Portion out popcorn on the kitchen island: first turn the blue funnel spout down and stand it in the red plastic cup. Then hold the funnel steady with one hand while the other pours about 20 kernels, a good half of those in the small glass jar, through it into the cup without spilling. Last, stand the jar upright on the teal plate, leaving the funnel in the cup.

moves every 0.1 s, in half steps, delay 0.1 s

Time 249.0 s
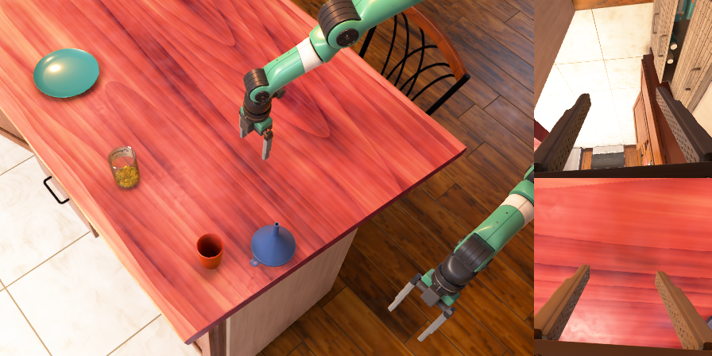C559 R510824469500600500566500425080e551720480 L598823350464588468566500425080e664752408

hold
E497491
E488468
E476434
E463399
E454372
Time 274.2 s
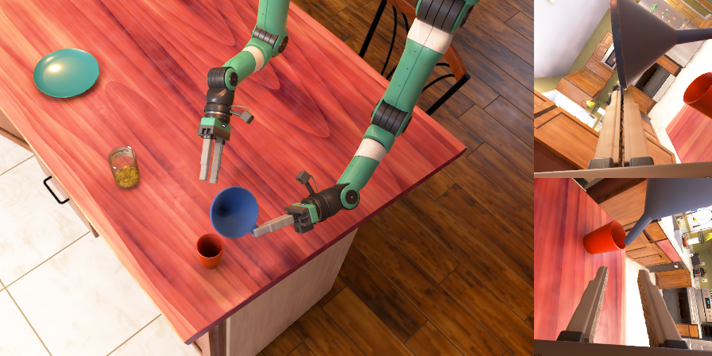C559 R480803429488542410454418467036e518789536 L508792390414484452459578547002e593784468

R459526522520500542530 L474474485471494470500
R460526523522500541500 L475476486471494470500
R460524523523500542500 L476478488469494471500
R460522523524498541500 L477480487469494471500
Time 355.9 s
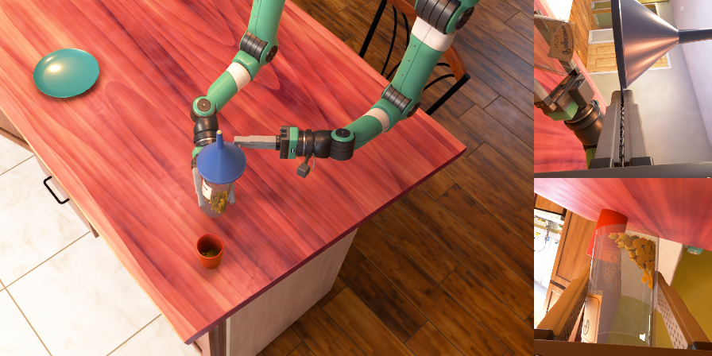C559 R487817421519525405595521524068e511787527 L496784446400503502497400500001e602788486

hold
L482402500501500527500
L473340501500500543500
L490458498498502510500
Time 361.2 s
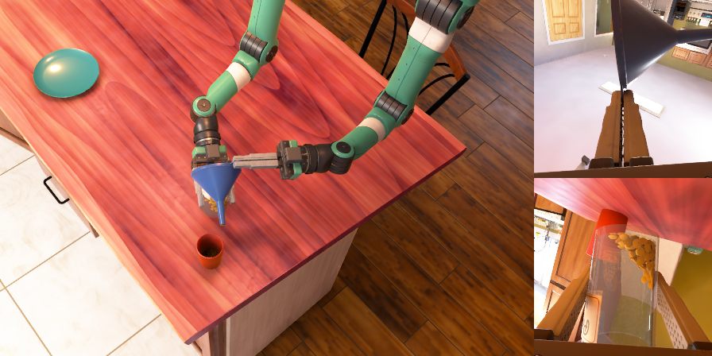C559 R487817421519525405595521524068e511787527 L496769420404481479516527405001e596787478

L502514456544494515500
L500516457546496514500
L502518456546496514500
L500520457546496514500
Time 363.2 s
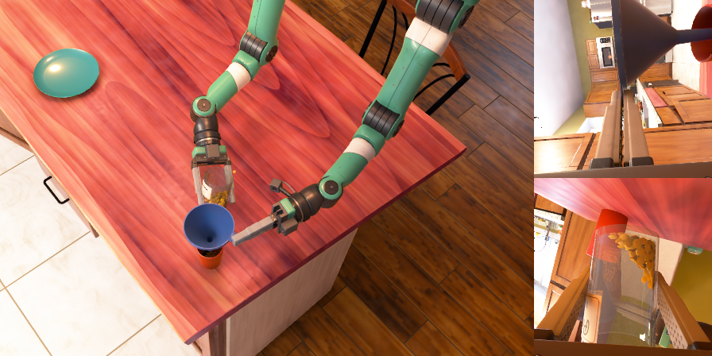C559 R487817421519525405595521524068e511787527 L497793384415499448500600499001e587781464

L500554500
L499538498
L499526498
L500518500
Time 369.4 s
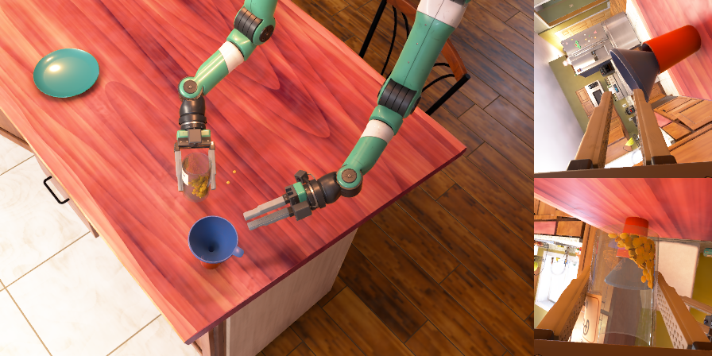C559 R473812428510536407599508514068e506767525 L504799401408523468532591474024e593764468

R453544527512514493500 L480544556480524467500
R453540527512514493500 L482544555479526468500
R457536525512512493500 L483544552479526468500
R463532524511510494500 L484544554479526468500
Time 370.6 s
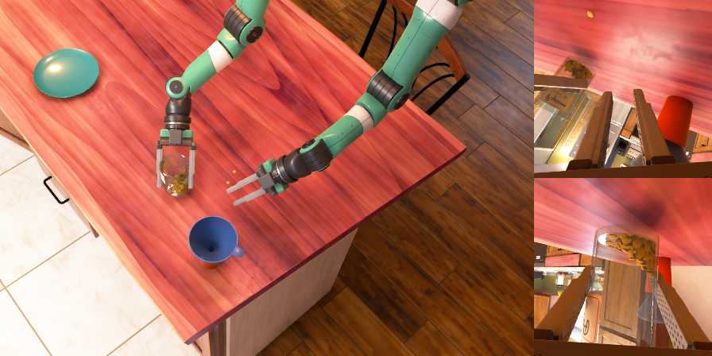C559 R459825436500548412600500500068e500765523 L495821428424564489551548428024e586764473

L491536550478524467500
L491534550479524468500
L492532549479524468500
L492530549479524468500
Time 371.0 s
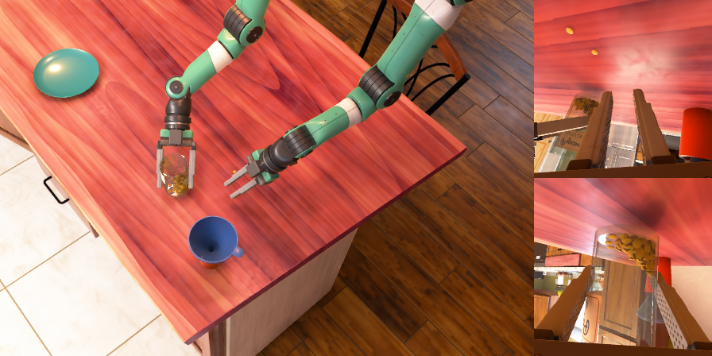C559 R459825436500548412600500500068e500765523 L493828438438578490545525414024e582762474

L493524547479522473500
L495522541481518476500
L498516530486514482500
L500510521491510487500
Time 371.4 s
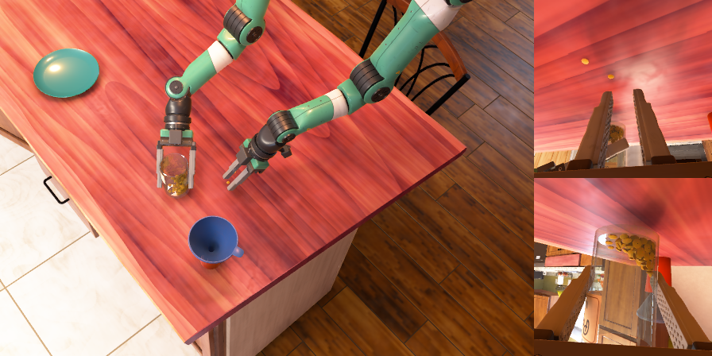C559 R459825436500548412600500500068e500765523 L492832446451586487536506407024e576761477

L499506512
L498502505498502496500
hold
hold
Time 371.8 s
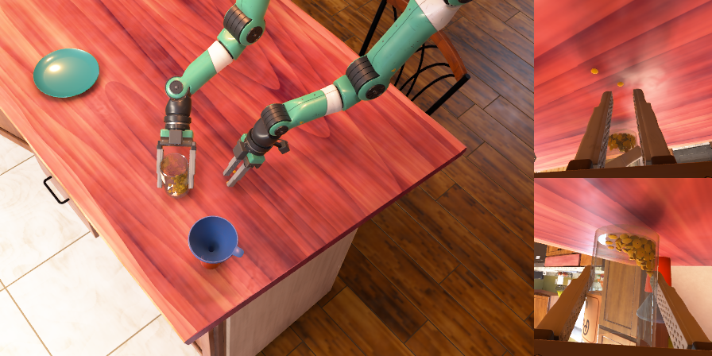C559 R459825436500548412600500500068e500765523 L492834449455588485532500405024e574760478

hold
hold
hold
hold
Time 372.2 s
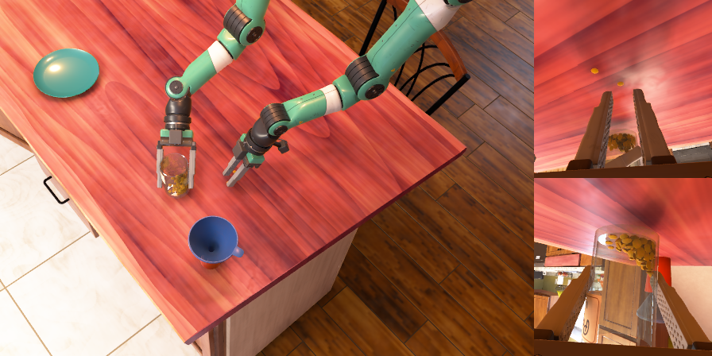C559 R459825436500548412600500500068e500765523 L492834449456588485532500405024e574760478

L500502500501500497494
L500504500503500496500
L496510500502500492500
L496514500503500489500
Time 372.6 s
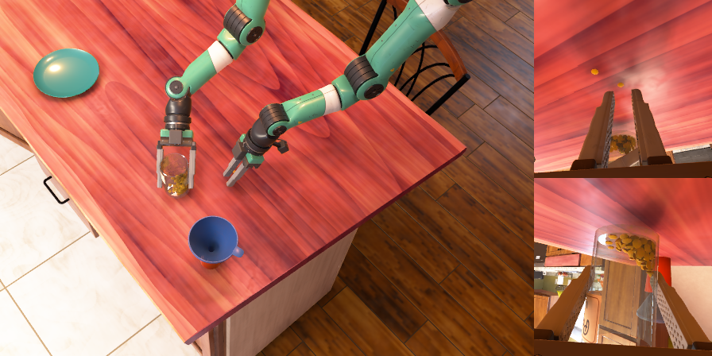C559 R459825436500548412600500500068e500765523 L492834449457589486532500405018e573759478

L494516501504500486500
L496516502504500486500
L496514502503500489500
L499512503
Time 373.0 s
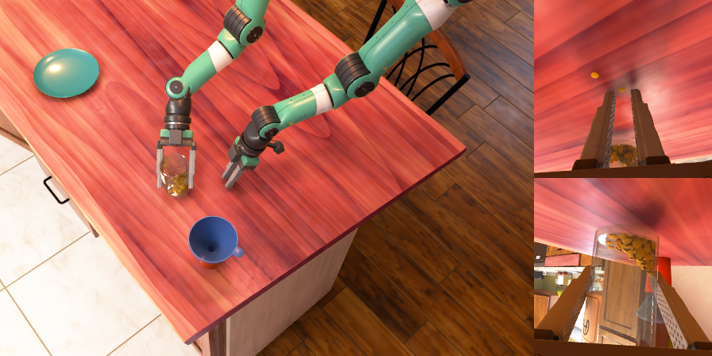C559 R459825436500548412600500500068e500765523 L491837449463592488532500405018e566755476

L499508503503500496500
hold
hold
hold
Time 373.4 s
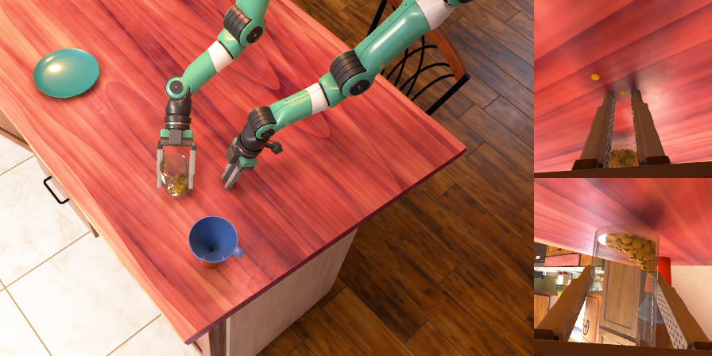C559 R459825436500548412600500500068e500765523 L491838449466593489532500405018e563753474

hold
hold
hold
hold
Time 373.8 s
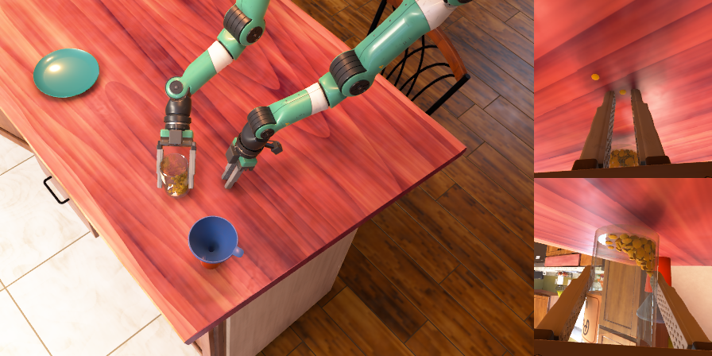C559 R459825436500548412600500500068e500765523 L491838449466593489532500405018e563753474

L500504500500500500497
hold
L501504502500500500497
hold
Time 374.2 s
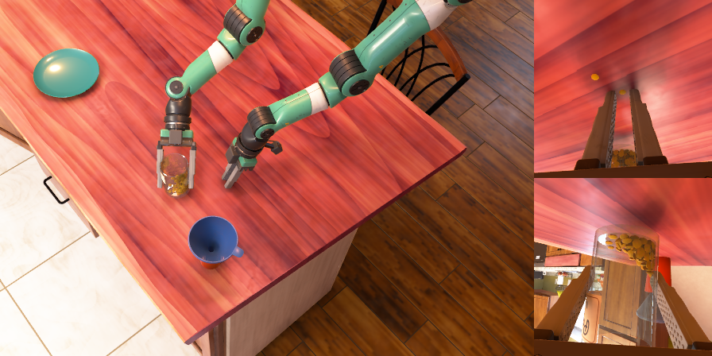C559 R459825436500548412600500500068e500765523 L491838449466593489532500405014e563752474

L500504500500500500497
hold
L500504500500500500497
hold
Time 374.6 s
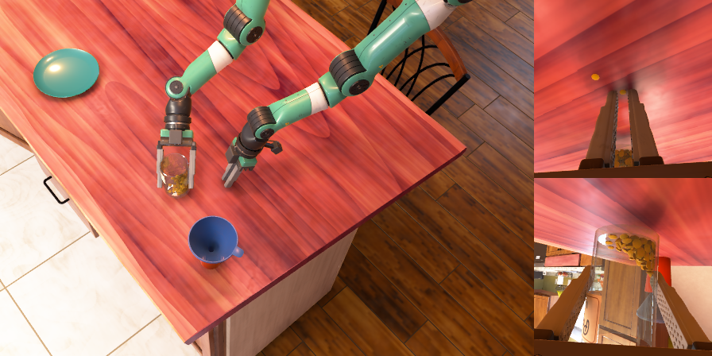C559 R459825436500548412600500500068e500765523 L491838449466593489532500405012e563752474

L500504500501500502497
hold
hold
hold
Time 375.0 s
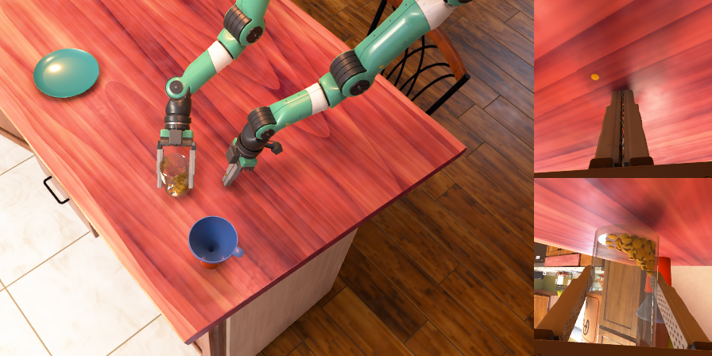C559 R459825436500548412600500500068e500765523 L491838449466593489532501405000e563753474

hold
hold
hold
hold
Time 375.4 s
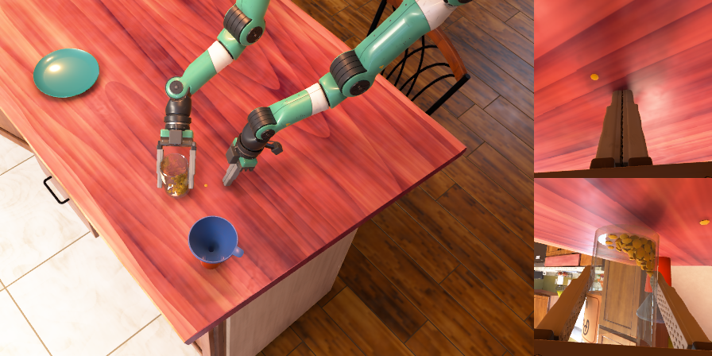C559 R459825436500548412600500500068e500765523 L491838449466593489532500405000e563753474

hold
hold
L499500503500500500516
L500498504
L502494508497502504500
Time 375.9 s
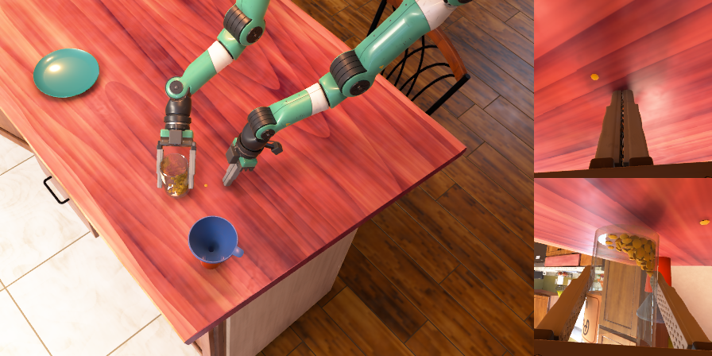C559 R459825436500548412600500500068e500765523 L491838449466593489532500405009e563753474

L507490512498504508500
L511490526496504514500
L514492535497506515500
L515498537496506514500
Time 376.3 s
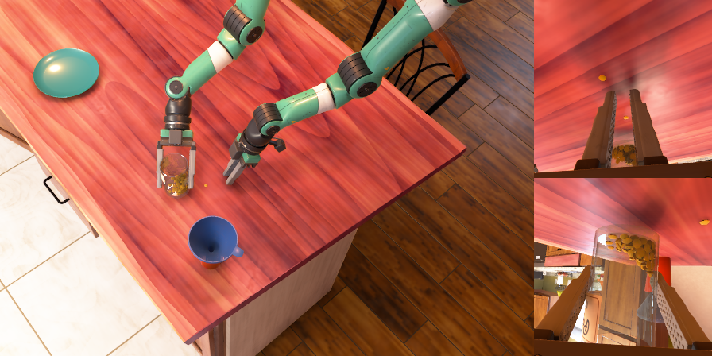C559 R459825436500548412600500500068e500765523 L492837452461591488530500405016e568757477

L514502531497506511500
L509508520497502504500
L507510512500502500500
L502508504501500497500
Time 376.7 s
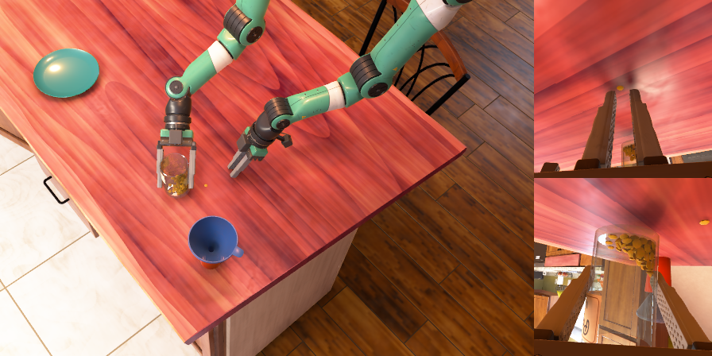C559 R459825436500548412600500500068e500765523 L495837457456589487528500404016e577762481

L501506502
hold
hold
hold
hold
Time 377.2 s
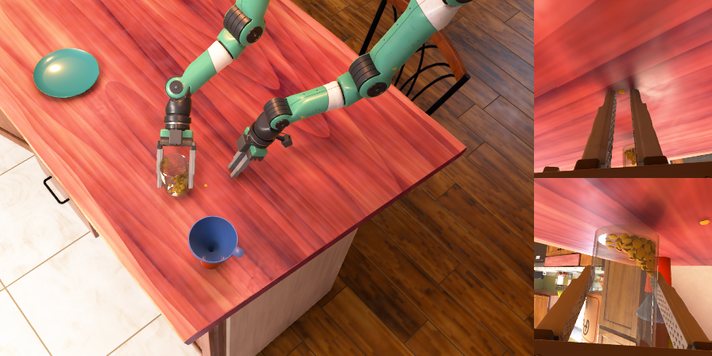C559 R459825436500548412600500500068e500765523 L495838458457589488528500404016e576761481

hold
hold
L500502500500500500497
hold
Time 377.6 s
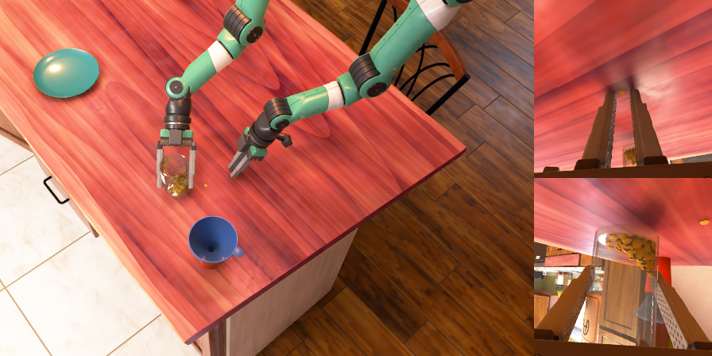C559 R459825436500548412600500500068e500765523 L495838458457589488528500404016e576762481

hold
L500502500500500500497
hold
L500502500500500500497
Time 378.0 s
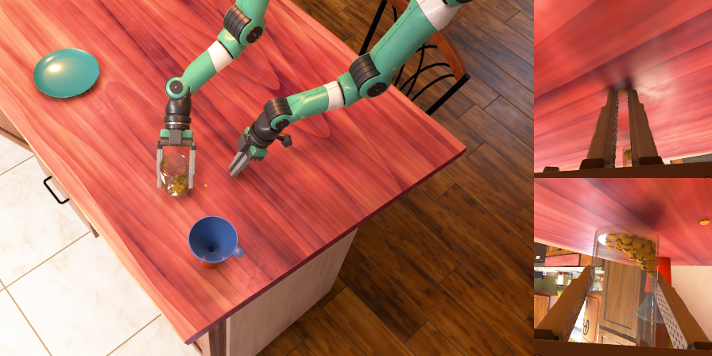C559 R459825436500548412600500500068e500765523 L495838458457589488528500404011e576762481

hold
L497502499500500500503
hold
hold
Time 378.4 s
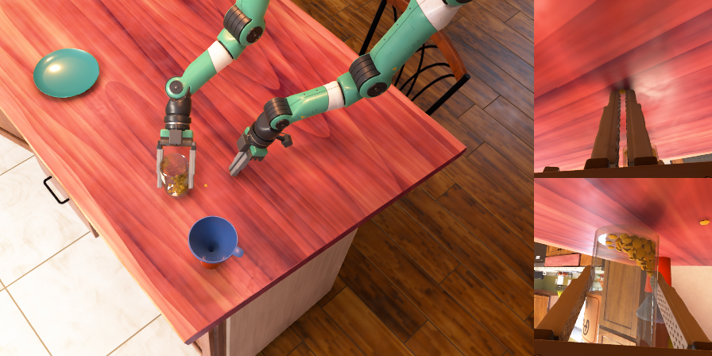C559 R459825436500548412600500500068e500765523 L495838458457589488528500404006e576762481

L499502498
hold
hold
hold
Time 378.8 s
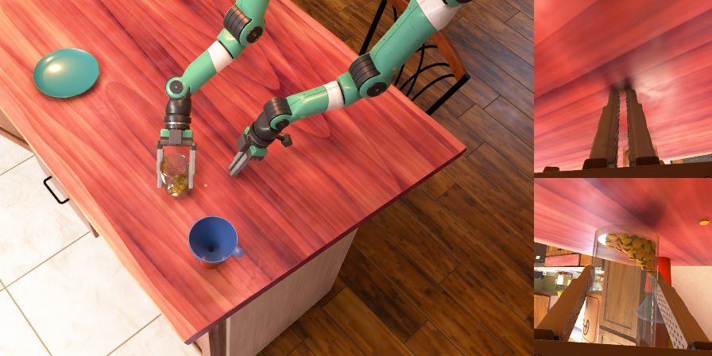C559 R459825436500548412600500500068e500765523 L495838458457590488528500404008e576761481

hold
hold
hold
L499500498
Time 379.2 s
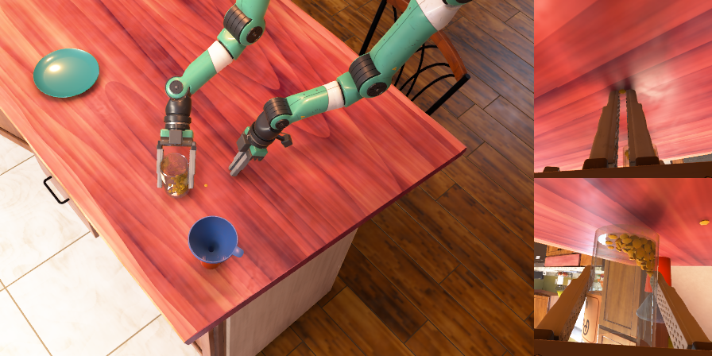C559 R459825436500548412600500500068e500765523 L495838458457590488528500404008e576761481

L499498498
L496490497498500505500
L494480497497500511500
L492474498495500516500
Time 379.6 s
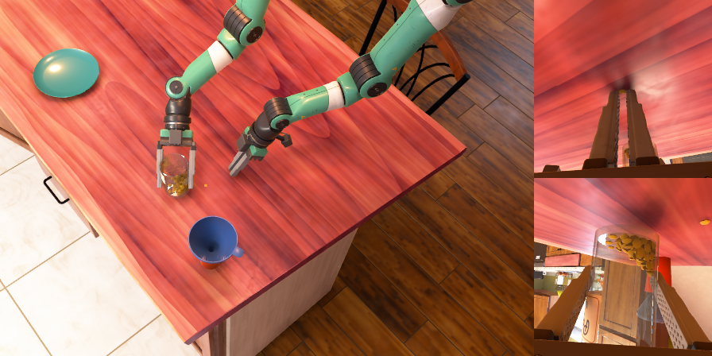C559 R459825436500548412600500500068e500765523 L495838458457589488528500404008e576762481

L492470498494500519500
L492474498496500518500
L493478499496500514500
L495488498498500508500
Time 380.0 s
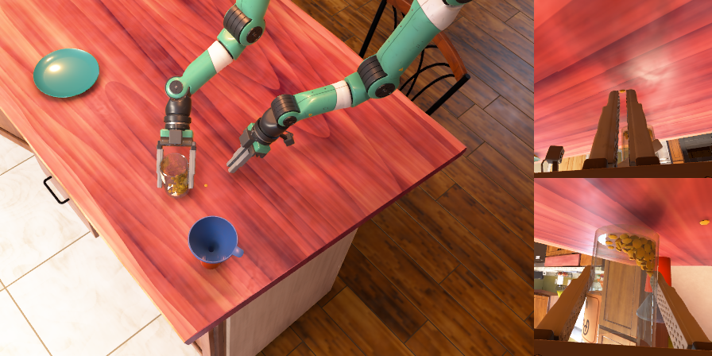C559 R459825436500548412600500500068e500765523 L493832457447583485528500404008e582764483

hold
L500500500
hold
hold
